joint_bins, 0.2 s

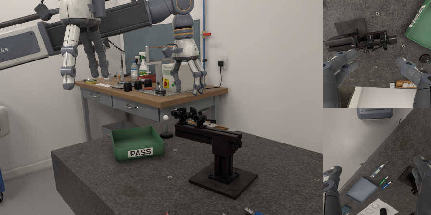R joints -22 115 132 0 -115 -69, 518 14 351, 0 0 -100, 0 100 0, 126, tips 0 -75 146, 12 74 147, -12 74 147. L joints 16 102 251 0 -99 -62, 696 349 264, 5 1 -100, -69 72 -3, 69, tips 0 43 146, 12 -43 147, -12 -43 147. Torso joints 705. Camera 721 -466 404, -13 96 -24, 99 12 -4

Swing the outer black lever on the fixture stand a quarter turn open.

128 128 128 128 128 128 255 128 128 128 128 128 128 128 128 128 124 126 134 127 131 105 142 128 128 128 128 128 128 128 128 128 128
